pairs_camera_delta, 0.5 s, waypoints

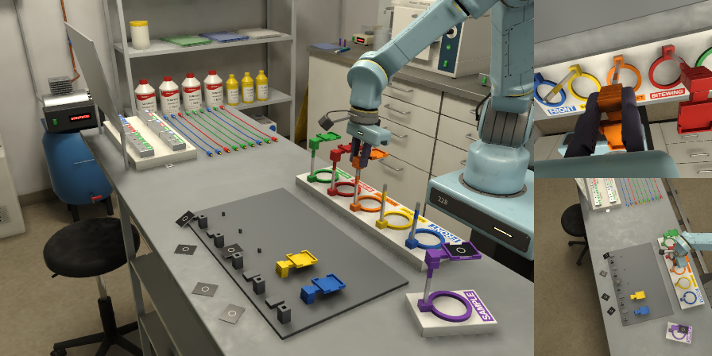R 207 -47 1105, -10 92 38, -51 -37 78, 23. Base. Camera 612, -1 -90 -44

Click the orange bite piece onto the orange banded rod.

position x=+1 y=+12 z=+7 rotation rx=-0.1 ry=+0.1 rz=+0.1 grip=-23
